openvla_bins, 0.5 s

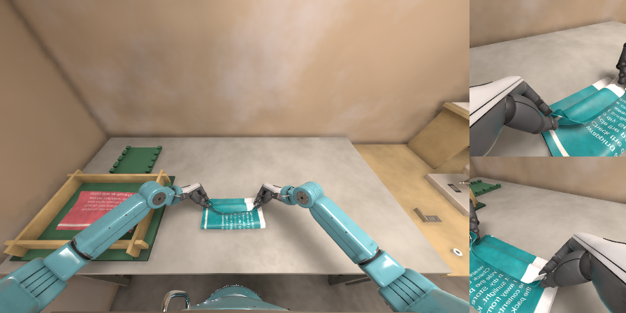R 89 192 636, -56 72 40, -14 -56 82, 0, tips 7 41 125, 17 50 125, 6 44 64. L -112 191 636, 56 72 41, -13 56 -82, 0, tips 13 -40 125, 16 -54 126, 6 -45 62. Base. Head 0 46. Camera 611, 0 -70 -72

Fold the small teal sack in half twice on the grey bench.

128 123 95 135 111 123 1 128 128 128 128 128 128 128 128 128 127 121 96 134 149 137 0 128 128 128 128 128 128 128 128 128 128 128 128 128 128
